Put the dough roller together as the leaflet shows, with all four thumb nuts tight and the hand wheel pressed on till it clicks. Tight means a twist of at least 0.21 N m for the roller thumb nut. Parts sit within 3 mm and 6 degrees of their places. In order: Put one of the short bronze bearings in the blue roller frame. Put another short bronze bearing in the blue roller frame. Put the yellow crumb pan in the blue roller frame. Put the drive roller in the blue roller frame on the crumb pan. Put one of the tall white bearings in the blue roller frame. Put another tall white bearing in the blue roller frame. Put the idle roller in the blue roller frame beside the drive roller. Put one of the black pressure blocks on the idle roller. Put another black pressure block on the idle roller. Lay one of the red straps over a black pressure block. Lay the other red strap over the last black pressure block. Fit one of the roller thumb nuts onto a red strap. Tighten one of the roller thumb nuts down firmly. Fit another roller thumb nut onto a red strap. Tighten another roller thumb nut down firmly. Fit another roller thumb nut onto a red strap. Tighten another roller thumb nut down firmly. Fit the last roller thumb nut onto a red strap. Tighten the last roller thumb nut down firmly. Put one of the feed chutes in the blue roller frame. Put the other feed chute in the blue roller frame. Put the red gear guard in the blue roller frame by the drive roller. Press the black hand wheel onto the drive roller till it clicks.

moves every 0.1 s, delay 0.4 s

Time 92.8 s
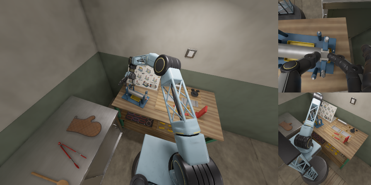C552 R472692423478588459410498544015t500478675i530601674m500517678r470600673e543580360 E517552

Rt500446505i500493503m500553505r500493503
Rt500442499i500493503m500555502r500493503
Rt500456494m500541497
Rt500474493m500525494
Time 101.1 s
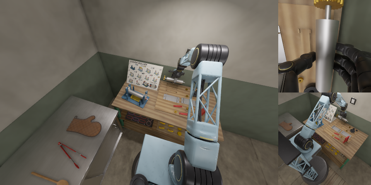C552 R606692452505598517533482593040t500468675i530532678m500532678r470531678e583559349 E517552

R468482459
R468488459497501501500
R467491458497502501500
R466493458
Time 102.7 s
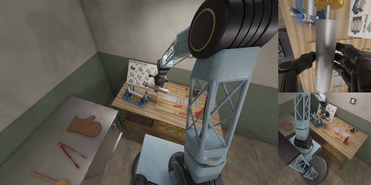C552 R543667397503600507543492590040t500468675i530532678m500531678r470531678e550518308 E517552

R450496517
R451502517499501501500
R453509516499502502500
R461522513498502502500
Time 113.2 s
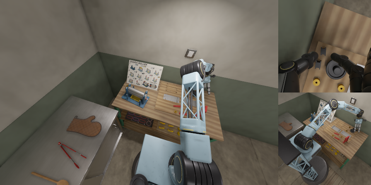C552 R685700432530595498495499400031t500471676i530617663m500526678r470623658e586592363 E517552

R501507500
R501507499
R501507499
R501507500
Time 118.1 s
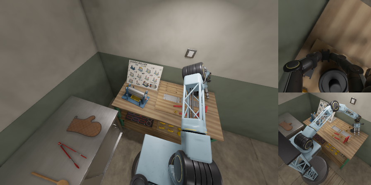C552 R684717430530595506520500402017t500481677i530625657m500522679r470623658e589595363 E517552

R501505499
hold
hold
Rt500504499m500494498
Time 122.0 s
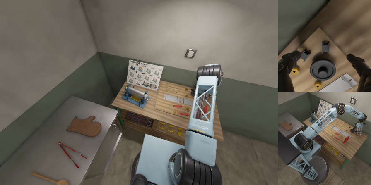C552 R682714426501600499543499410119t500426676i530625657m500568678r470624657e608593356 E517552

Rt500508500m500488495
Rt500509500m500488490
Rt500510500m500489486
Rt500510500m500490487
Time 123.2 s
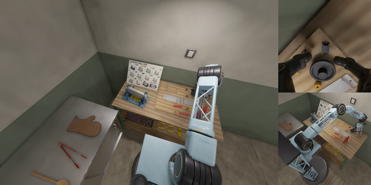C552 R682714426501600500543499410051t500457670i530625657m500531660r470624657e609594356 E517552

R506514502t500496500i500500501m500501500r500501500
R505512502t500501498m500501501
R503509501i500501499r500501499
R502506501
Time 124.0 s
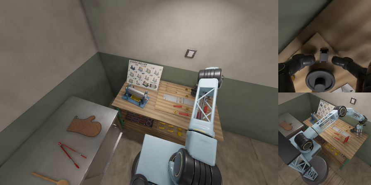C552 R685721426501600502545501411038t500466659i530624658m500527660r470624657e612599356 E517552

Rm500498500
Rt500504500m500495500r500502498
Rt500505500m500495500
Rm500495500
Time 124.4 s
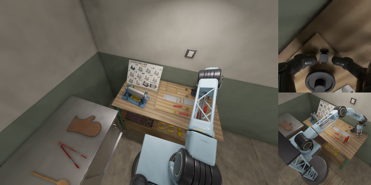C552 R685721427501600502545501411034t500470658i530623658m500527660r470623659e612599356 E517552

Rt500504500m500495500
Rm500495500
Rt500503499m500495500
Rt500504499m500495500
Rt500504500m500495500
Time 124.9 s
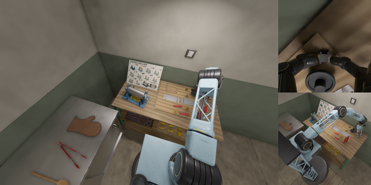C552 R685721427501600502545501411024t500474658i530623658m500521660r470622659e612599356 E517552

Rt500500499i500501499m500498498
Rt500502498i500499501m500495497r500500499
Ri500497503r500498502
R501500500t500504498i500496503m500494498r500497502
R499494499i500496503r500499501
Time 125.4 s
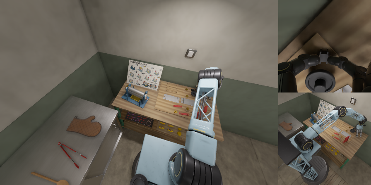C552 R685721427501600502545501411016t500477659i530623658m500516661r470622659e612599356 E517552

R495485497i500496503m500495498r500499500
R490472494500498500500i500494504r500501499
R486460492500496500500t500505498i500493505m500494497r500499500
R482449490500496500500i500492505m500493497r500493505
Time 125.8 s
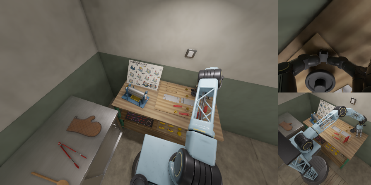C552 R685721427501600502545501411015t500477658i530620661m500515660r470618663e612599356 E517552

R478444487499495501500t500506497i500492505m500492496r500492505
R472444483499495501500t500507497i500492505m500491496r500492505
R467449479499495500500i500492505m500490496r500492505
R460456475498494500500i500492504m500490495r500492505
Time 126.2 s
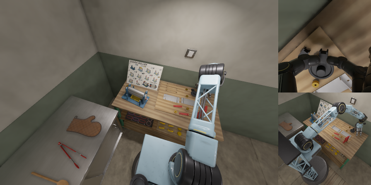C552 R682712425501600503547502412014t500477658i530614665m500515660r470616664e607586354 E517552

R455464472498494501500i500494503r500492505
R451473469499494501500i500495502r500494503
R448482465499494501500i500496502
R445491464498494501500
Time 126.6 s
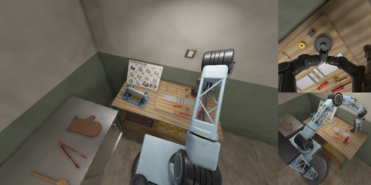C552 R669686418502600504554502416014t500478658i530604672m500515660r470606670e596562347 E517552

R445497464498495501500i500498501r500497501
R445501464498495501500
R445501464499495500500
R444502466499495500500
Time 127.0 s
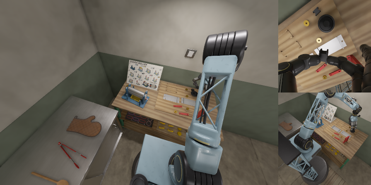C552 R648674405501600504561502421013t500478658i530597675m500515660r470598675e581541336 E517552

R443502468499495501500
R442502471498495501500
R441502474498494501500
R438502479499494501500
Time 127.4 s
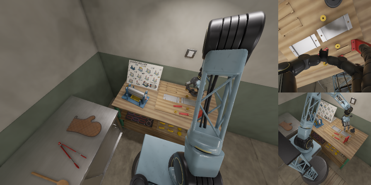C552 R627673392501600503566501425013t500478658i530595676m500515660r470595676e568528323 E517552

R437502485499494500500
R437502492499494500500
R436503499499495501500
R436503506499495501500
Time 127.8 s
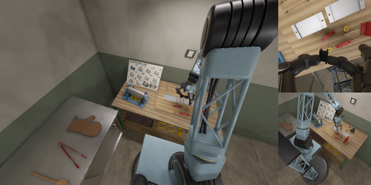C552 R598673378501600502573501431013t500478658i530595676m500515660r470595676e557519311 E517552

R438502513500495501500
R439502520500495501500
R441503525500495501500e459515509
R442503528500494500500e459518512
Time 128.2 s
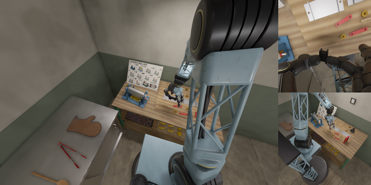C552 R570674374501600502578500438013t500478658i530595676m500515660r470595676e546516303 E517552

R442504528500494500500e462520514
R448506526500495501500e465521515
R457509522500496501500
R472513514
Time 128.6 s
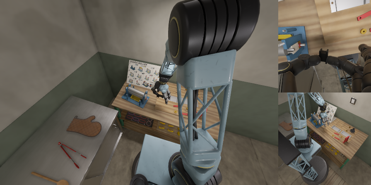C552 R543674382501600501583500444013t500478658i530595676m500515660r470595676e533519304 E517552

R486514507501499501500
R497511503
R502506501
hold
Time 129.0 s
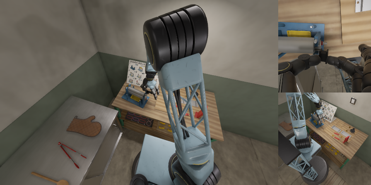C552 R521676393501600500587499450013t500478658i530595676m500515660r470595676e521525309 E517552

hold
hold
hold
R501501499501500501500
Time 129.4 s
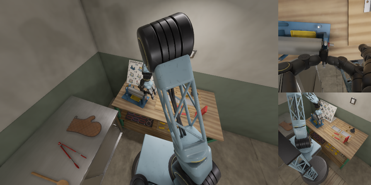C552 R517681395501600501587500451013t500478658i530595676m500515660r470595676e519528312 E517552

R502501499502500502500
R503500499503500504500
R503501498504500507500
R504502498505500509500
R504504498505500509500
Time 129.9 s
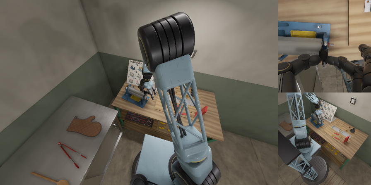C552 R517681395500600502587501451013t500478658i530595676m500515660r470595676e519528312 E517552

R503505499504500507500
R502506499
R502506499
R501507499
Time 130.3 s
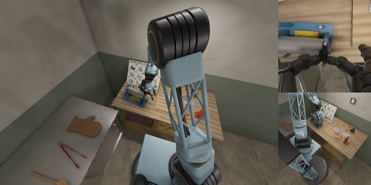C552 R517681395492599507587511451013t500478658i530595676m500515660r470595676e527525312 E517552

R501507499
R502506500
R502506500
R502506499
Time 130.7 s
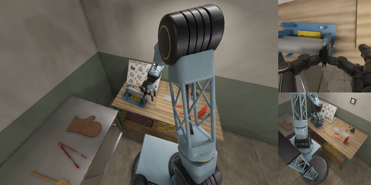C552 R517683395486598511586518452013t500478658i530595676m500515660r470595676e532524314 E517552

R501505499
hold
hold
Rm500491495
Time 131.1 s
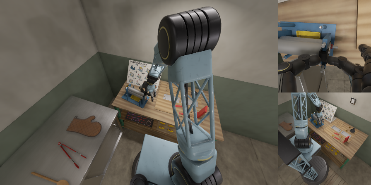C552 R517686395486598511586518452013t500478658i530595676m500515660r470595676e532526315 E517552

Rt500503498m500495498
R502500500t500499500m500499500
R502499500m500501500
R501499500t500499500
R501496499t500499500m500502500
R502493499t500497500i500508496m500505500r500508496
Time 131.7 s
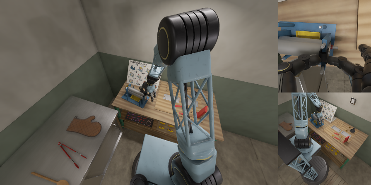C552 R517687395486598511586518452014t500478658i530595676m500515660r470595676e532526316 E517552

R502492499t500495500i500519490m500508500r500519490
R501492500t500492500i500520488m500510500r500520488
R501495500t500494500i500515489m500508500r500515490
R501498499t500497500i500506495r500510492
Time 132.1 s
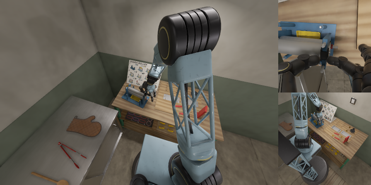C552 R517685395486598511586518452016t500477658i530595676m500516660r470595676e532525315 E517552

Ri500507495r500511491
R501500500
Rt500501500
Ri500506494
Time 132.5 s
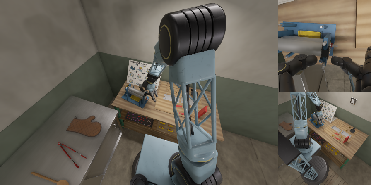C552 R518682395486598511586518452033t500470658i530613666m500526660r470615666e533524313 E517552

Ri500505495m500501500
Rt500493508m500508507
Rt500475518m500527517
Rt500452519m500548518
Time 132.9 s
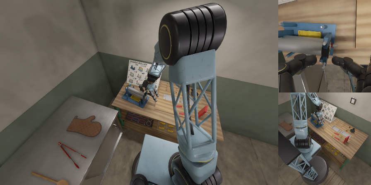C552 R517682395486598511586518452034t500470658i530620661m500527660r470624657e532524313 E517552

Rt500452511m500552509
Rt500465502
Rt500480497m500516498
Rt500489497
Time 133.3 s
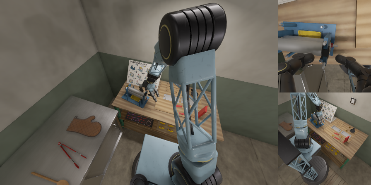C552 R517682395486598511586518452052t500462667i530624657m500538669r470624657e532524313 E517552

hold
R502500500500499500500t500499499m500498500
R503493500500497500500t500505500m500494500
R507486501500494500500t500508500m500492500
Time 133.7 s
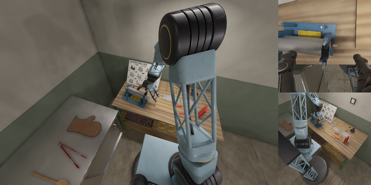C552 R517682395486598511586518452152t500411677i530624657m500590678r470624657e532524313 E517552

R521483505499486500500t500510499m500491499
R535485510498478500500t500510499m500490499
R545492514498470499500t500509499m500490499
R548499515498463499500t500507500m500490500
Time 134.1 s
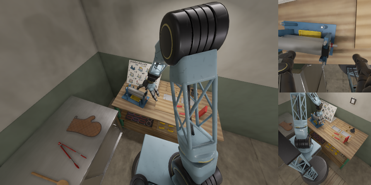C552 R518680395486598510587518455151t500412676i530624657m500586679r470624657e533523312 E517552

R553505516498459498500t500506500m500490500
R561509518498459498500t500506500m500489500
R565511519498460498500t500507500m500489500
R566512519499462498500t500508500m500489500
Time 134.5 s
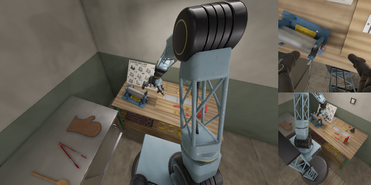C552 R532674399485599503598515489126t500423676i530624657m500573678r470624657e542522314 E517552

R565513519500463497500t500508500m500489500
R565513519500463497500t500509500m500489500
R564513519501463497500t500509500m500489500
R565513518501463497500t500509500m500489500
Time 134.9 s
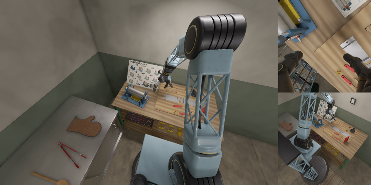C552 R558677406490599492587513548106t500430676i530624657m500560678r470625657e556529325 E517552

R565513518502463497500t500509500m500488500
R565513518502463497500t500509500m500489500
R565513518503463497500t500509500m500495500
R564513517503463498500t500510500m500496500
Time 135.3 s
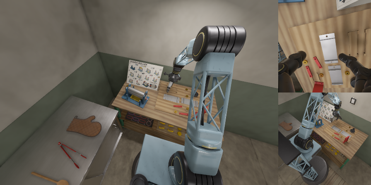C552 R586683414499599489549510587083t500440676i530624657m500546678r470625657e570538334 E517552

R565512517503463498500t500511500
R566513518504463498500t500512500
R563513518504463499500t500502499m500496499
R561513517504463499500t500501500m500499500
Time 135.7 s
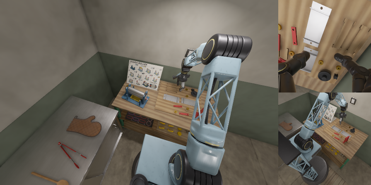C552 R614688422508599493495507600062t500450676i530624657m500536678r470625657e586546338 E517552

R556513515504463500500t500503500m500501500
R549514513504464500500t500502500m500499500
R545516512504465500500t500501500m500501500
R542521512504468501500t500503500
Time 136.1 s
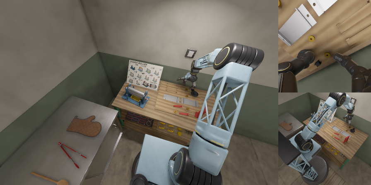C552 R641693430511599502443505582050t500459676i530624657m500533678r470625657e606556338 E517552

R541527512503473501500t500503499i500500501m500497499
R529529508503481501500t500501500i500501500m500501500
R513526504502488501500t500502500
R503516501502494500500
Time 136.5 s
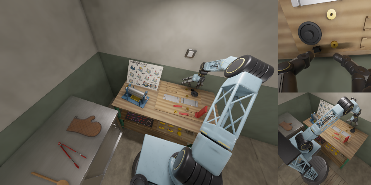C552 R663699435507599511409502541049t500461676i530624657m500533678r470625657e626568335 E517552

R500509501
hold
hold
hold
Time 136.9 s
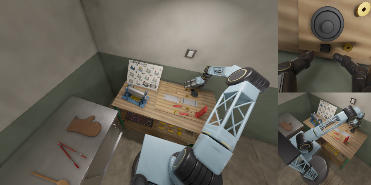C552 R672709438502599514401499516047t500463676i530625657m500533678r470625657e639584333 E517552

hold
R500505500
R500509500
R500513500500500499500
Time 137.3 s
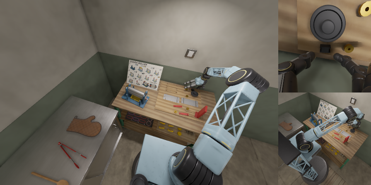C552 R672711438502599515401500516046t500464676i530624658m500534678r470625657e639585333 E517552

R500515501
R500515500
R501513499
R501508499
R501505500
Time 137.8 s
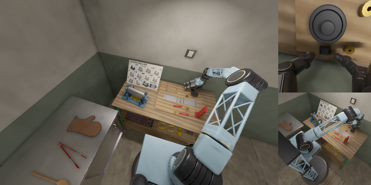C552 R672713438502599515401500516046t500464676i530624658m500534678r470625657e639586334 E517552

hold
hold
hold
hold
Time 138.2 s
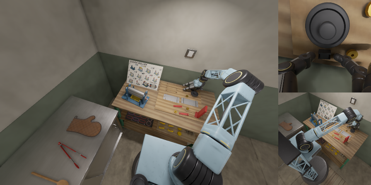C552 R671718438503599515401501516046t500464676i530624658m500534678r470625657e639589335 E517552

Rt500503502m500497501
Rt500504501
Rt500505501
Rt500506500m500497500
Rt500506500m500496500
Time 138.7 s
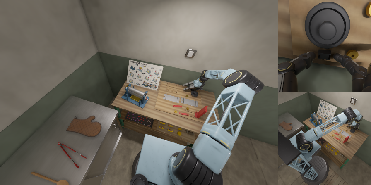C552 R672719438503599515401501516046t500464676i530624658m500534678r470625657e639589335 E517552

Rt500507500
Rt500507499m500496500
Rt500507499m500496500
Rt500507499m500496500
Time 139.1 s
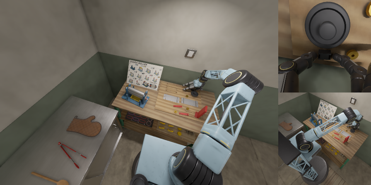C552 R672719438503599515401501516040t500468677i530624658m500531679r470625657e639589335 E517552

Rt500507499
Rm500495500
hold
R501501500t500504500m500494499
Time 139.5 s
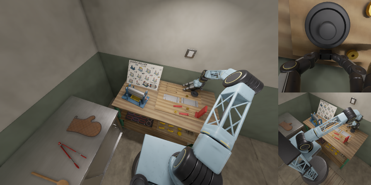C552 R672719438503599515401501516028t500476677i530624658m500527679r470625657e639589335 E517552

R501495500
R499489500500501500500t500503499
R487484500500506500500
R472484500500510500500
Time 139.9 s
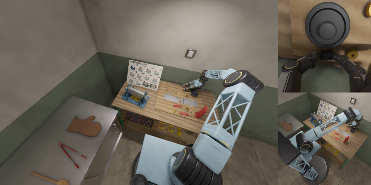C552 R672719438503599515401501516026t500479677i530624658m500528680r470625657e639589335 E517552

R457486500500515500500
R447489500499518501500
R445496500499520501500
R449505500499521501500
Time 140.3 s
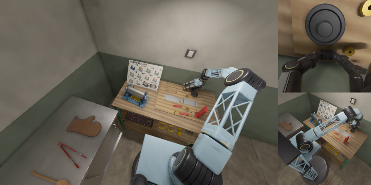C552 R669714438504599515402501520026t500479677i530624658m500528680r470625657e637585335 E517552

R463515500499517501500
R479520500499512500500
R492520499500506500500
R498514500500502500500
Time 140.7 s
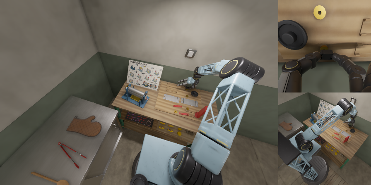C552 R649709438507599514410500544026t500479677i530624658m500528680r470625657e623572339 E517552

R501508500
R501506500500500501500
hold
hold
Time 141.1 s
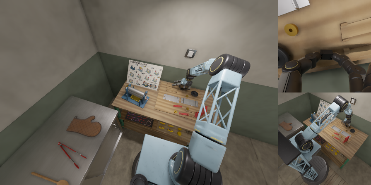C552 R637716438509599512420500560026t500479677i530624658m500528680r470625657e613572345 E517552

hold
hold
Rt500502499m500497499
R501500500t500501500i500501500m500500501
